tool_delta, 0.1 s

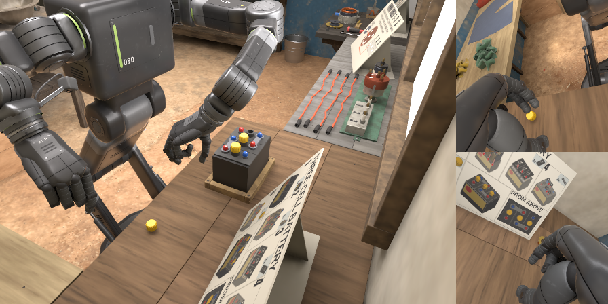R -259 434 422, 0 100 0, 81 0 -59, 20, tips 15 22 124, 15 72 126, 6 44 74, -10 41 66, -21 39 59. L -83 496 629, 1 100 1, 100 -1 -5, 40, tips 15 -19 124, 24 -74 125, 6 -75 125, -10 -41 66, -21 -39 59. Base. Camera 671, 1 61 80, 100 -2 0

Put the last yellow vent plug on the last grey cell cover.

R500500500500500500499t500500500i500499500m500500500r500500500l500500500 L466461523501500460500t500500500i500500500m500500500r500500500l500500500 B500500500
